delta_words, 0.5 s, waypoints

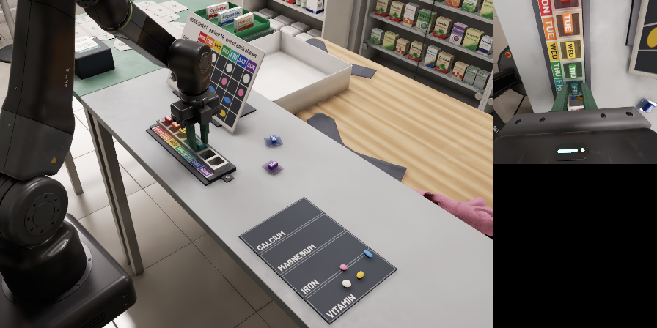R -123 685 916, 0 100 0, 78 0 62, 25. Base. Camera 729, 0 64 77, 100 1 0

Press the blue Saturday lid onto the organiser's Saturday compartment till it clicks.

R right 74 up 24 away 21 cw 11 B499500500
